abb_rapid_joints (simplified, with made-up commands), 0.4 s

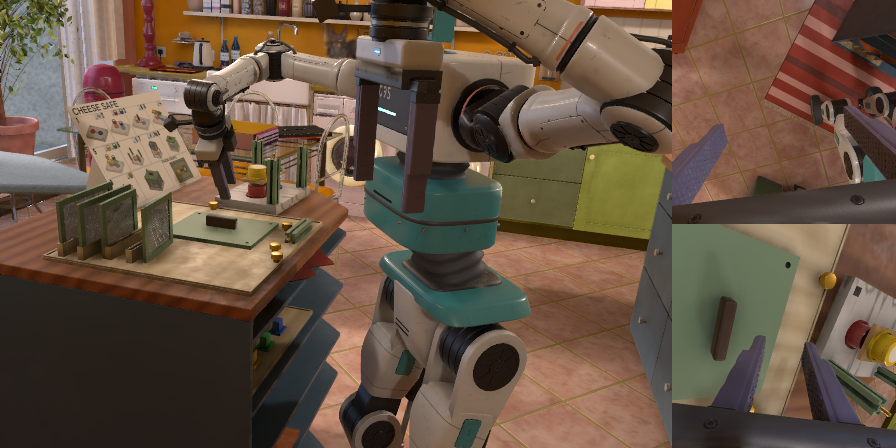R joints 101 60 -109 111 -91 108 78, 354 -392 963, -27 -41 -87, -40 -78 49, 41. L joints 150 77 -114 116 -62 115 -137, 310 370 1170, 0 0 -100, 0 -100 0, 128. Torso joints 394. Base. Camera 618 1008 1356, -34 -88 -32, -94 34 5
T_ROB_R: MoveAbsJ [101.1,59.7,-109.4,111.0,-91.4,108.3,77.8], v10, fine, tool0;
T_ROB_R: g_MoveTo 40.6;
T_ROB_L: MoveAbsJ [150.0,76.5,-113.7,115.8,-61.7,115.2,-137.1], v10, fine, tool0;
T_ROB_L: g_MoveTo 128.0;
Set_torso [394.1];
Set_base [0.0,0.0,0.0];

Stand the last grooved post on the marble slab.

T_ROB_R: MoveAbsJ [103.6,53.0,-113.8,112.6,-84.8,105.0,68.5], v150, fine, tool0;
T_ROB_L: MoveAbsJ [150.0,76.6,-113.7,115.8,-61.8,115.1,-137.1], v10, fine, tool0;
Set_torso [395.0];
